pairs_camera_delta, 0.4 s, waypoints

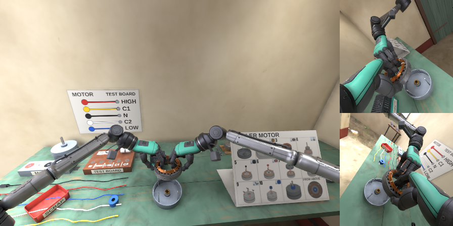R 40 230 514, -17 90 39, -97 -23 12, 20, tips 14 29 124, 25 65 125, 7 63 125, -10 43 56, -22 42 51. L -56 228 521, 30 89 35, -95 29 8, 21, tips 16 -28 124, 24 -65 125, 6 -63 125, -10 -43 56, -22 -42 51. Base. Camera 1366, 1 -93 -37

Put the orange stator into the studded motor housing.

R: position x=+0 y=+6 z=+2 rotation rx=+0.0 ry=-0.2 rz=+0.5 grip=-15 thumb thumb_x=+1 thumb_y=+27 thumb_z=-11 index index_x=-2 index_y=-13 index_z=-4 middle middle_x=-2 middle_y=-16 middle_z=-8 ring ring_x=+0 ring_y=+0 ring_z=+0 little little_x=+0 little_y=+0 little_z=+0 | L: position x=+0 y=+6 z=+1 rotation rx=+0.3 ry=+0.1 rz=-0.1 grip=-15 thumb thumb_x=+2 thumb_y=-29 thumb_z=-11 index index_x=-3 index_y=+14 index_z=-5 middle middle_x=-1 middle_y=+15 middle_z=-7 ring ring_x=+0 ring_y=+1 ring_z=+0 little little_x=+1 little_y=+1 little_z=+1 | base forward=+0 left=+0 turn_left=+0.0
